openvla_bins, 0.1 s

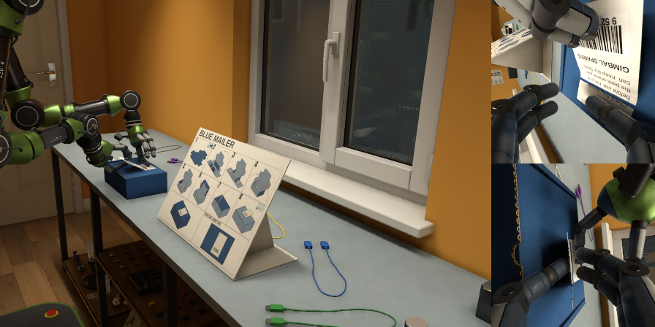R -415 -12 1531, 46 17 87, 37 -93 -1, 6, tips 0 -12 144, 12 12 146, -12 10 145. L -345 -16 1570, 46 75 -48, -35 65 68, 30, tips 0 23 145, 12 -24 147, -12 -24 147. Base. Camera 533, 2 -96 -28

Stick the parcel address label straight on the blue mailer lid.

122 128 123 128 128 128 10 128 129 128 128 128 128 128 128 128 128 128 128 128 128 128 100 128 128 128 128 128 128 128 128 128 128 128 128
